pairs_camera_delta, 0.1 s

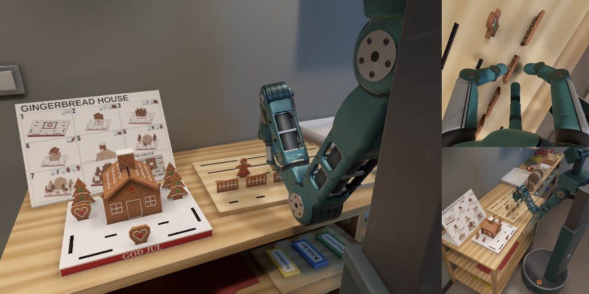R 189 47 895, 34 83 43, 31 34 -89, 34, tips 0 -25 153, 22 13 152, -22 13 152. Base. Camera 448, -2 -93 -36

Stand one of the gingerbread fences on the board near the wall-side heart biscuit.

position x=+1 y=+0 z=+1 rotation rx=+0.3 ry=+0.4 rz=-0.4 grip=+1 thumb thumb_x=+0 thumb_y=+0 thumb_z=+0 index index_x=+0 index_y=+0 index_z=+0 middle middle_x=+0 middle_y=+0 middle_z=+0 | base forward=+0 left=+0 turn_left=+0.0
